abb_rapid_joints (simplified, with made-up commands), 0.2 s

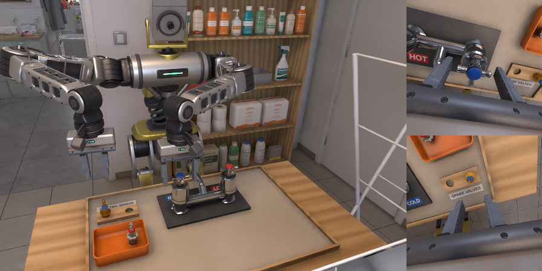R joints 122 59 -124 105 -76 81 -135, 429 -301 995, 0 0 -100, -10 -100 0, 36. L joints 96 -9 -98 55 -80 86 -118, 489 -87 968, 0 0 -100, -2 -100 0, 74. Torso joints 414. Base. Camera 1138 -274 1437, -84 33 -44, 35 94 2
T_ROB_R: MoveAbsJ [121.8,58.8,-124.0,104.6,-76.0,80.6,-134.7], v10, fine, tool0;
T_ROB_R: g_MoveTo 35.9;
T_ROB_L: MoveAbsJ [95.9,-8.5,-98.5,55.1,-80.0,85.9,-118.2], v10, fine, tool0;
T_ROB_L: g_MoveTo 74.2;
Set_torso [413.8];
Set_base [0.0,0.0,0.0];

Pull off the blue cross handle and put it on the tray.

T_ROB_L: MoveAbsJ [95.9,-8.5,-98.5,55.1,-80.0,85.9,-118.6], v10, fine, tool0;
T_ROB_L: g_MoveTo 45.1;
Set_base [-0.2,0.0,0.0];
